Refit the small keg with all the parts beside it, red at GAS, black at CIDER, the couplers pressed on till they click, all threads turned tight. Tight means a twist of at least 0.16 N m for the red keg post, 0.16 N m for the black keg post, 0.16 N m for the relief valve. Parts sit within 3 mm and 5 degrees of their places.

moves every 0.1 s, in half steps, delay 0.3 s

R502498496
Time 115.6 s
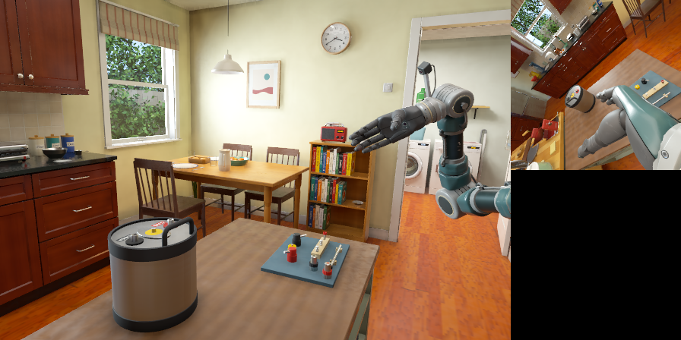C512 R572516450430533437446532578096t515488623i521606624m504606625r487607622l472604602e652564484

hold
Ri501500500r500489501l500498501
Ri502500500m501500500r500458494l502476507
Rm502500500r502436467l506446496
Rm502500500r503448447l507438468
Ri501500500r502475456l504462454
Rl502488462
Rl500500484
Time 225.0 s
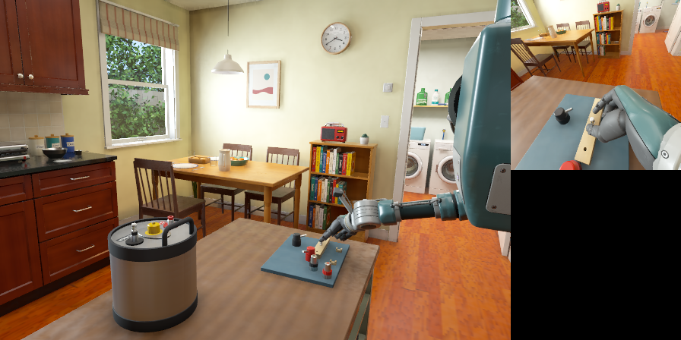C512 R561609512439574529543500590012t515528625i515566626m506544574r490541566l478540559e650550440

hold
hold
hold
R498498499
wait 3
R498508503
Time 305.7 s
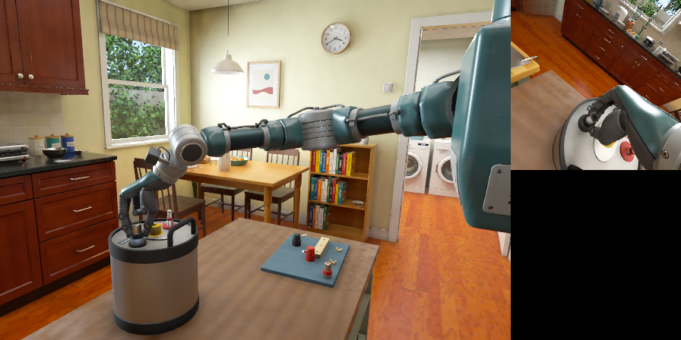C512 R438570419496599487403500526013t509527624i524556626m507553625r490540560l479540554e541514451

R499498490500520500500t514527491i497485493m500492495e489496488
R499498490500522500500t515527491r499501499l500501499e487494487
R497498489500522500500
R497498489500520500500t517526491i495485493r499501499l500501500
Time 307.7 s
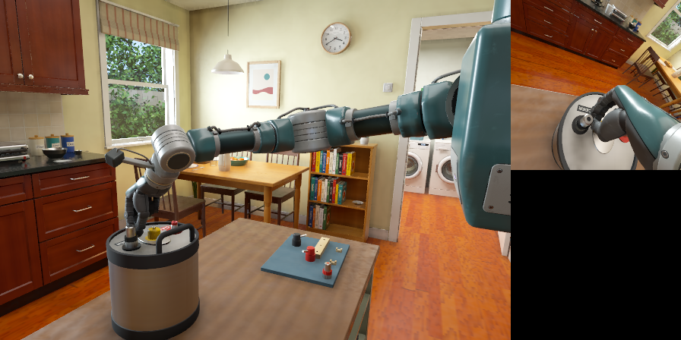C512 R438570419490599491435500576000t515541620i522545622m506546621r490543556l478542551e533514442

R498498487499510502500t502517493i496491496m498489495
R500500486500514500500e487496483
R500500486500518500500t502518492m498489494
R498498485500520500500
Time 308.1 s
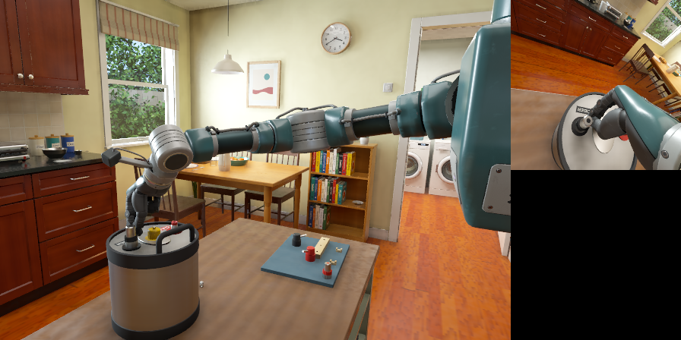C512 R438570419489599492439500579000t516543621i524544623m507546623r490543556l478542551e533515441

R497500486500520500500
R497500486500520500500t503518492
R496500488498520499500
R496500488500520500500
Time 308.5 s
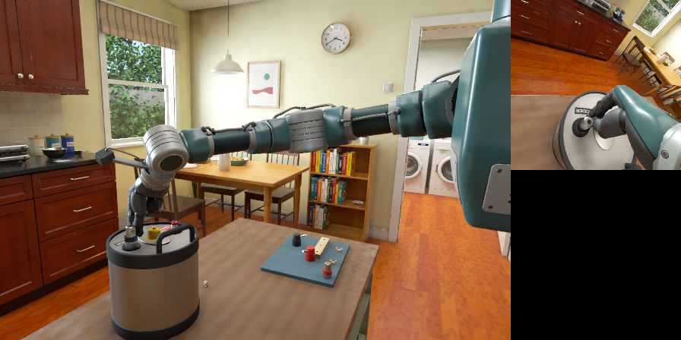C512 R438570419488599494451499587000t515544621i525544624m506545623r490543556l478542551e531514438

R497500489501518498500t503518491i494490495
R496500491501512498500i495494496m499493494
R495500492500508500500
R495500492500508500500i496493496
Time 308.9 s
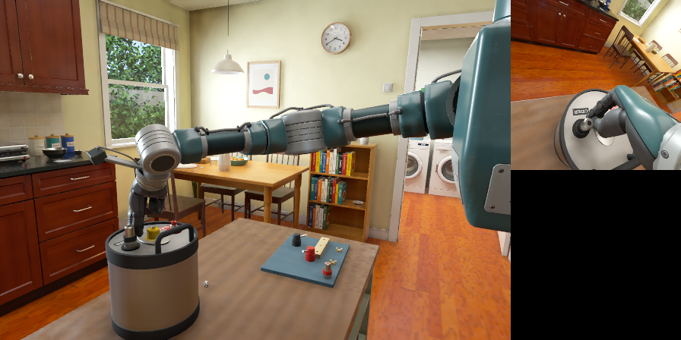C512 R438570419486599495464500593000t515545621i525544624m506545624r490543556l478542551e528515434

R497502493501508498500i498490495
R498502492501506498500i498489495
R498502492500510500500
R497502493500516500500t504515493i497491496
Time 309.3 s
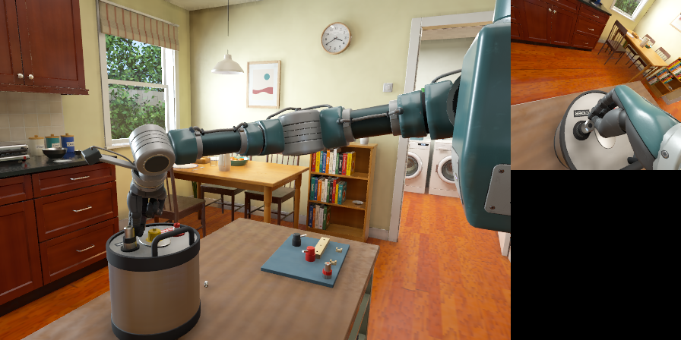C512 R438570418486599496471500596000t513546620i522548624m504546623r490543556l478542551e527515431

R497502493501520498500t504512495i498492496m501493496r500501498l500500499
R498502492501522498500t502503498i500497498m501497499l500501498
R496502491501522498500t501494502i501502501m502502502r500501498
R496502491501520498500t501491502i502503501m503503502r500499500l501500500
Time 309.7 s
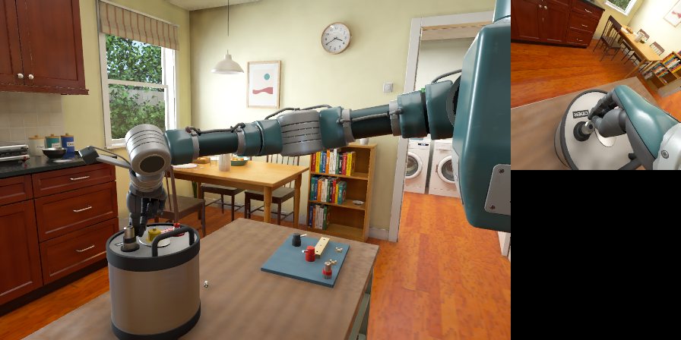C512 R438570418486599497479500598000t513547620i522547624m504546623r490543556l478542551e526515429

R497502489502514501500i501502501m501502502r500499503l501498503
Rt500492502r500498504l501498504
R496504491501502498500t500492502m500502502r500499504l501498504
hold
